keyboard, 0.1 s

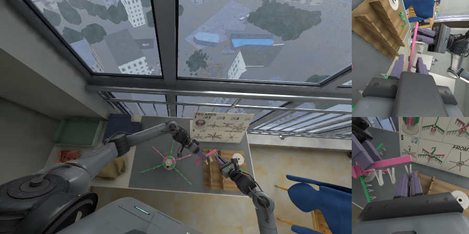R 273 794 49, -31 71 63, 90 0 44, 10. L 171 778 59, 73 41 -55, 19 -89 -41, 34. Base. Head 22 67. Camera 1008, 0 92 39, 100 0 0

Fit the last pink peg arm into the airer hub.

R> x10 L> x31
